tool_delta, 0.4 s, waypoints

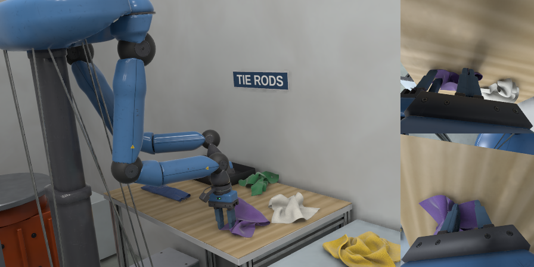R 30 668 1512, 5 100 -3, -83 6 55, 36. L 48 615 1657, 21 94 -27, 79 0 61, 3. Base. Camera 1544, -2 22 98, 100 9 0

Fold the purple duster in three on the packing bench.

R500510499496500500500 L500500500500500500503 B500500500
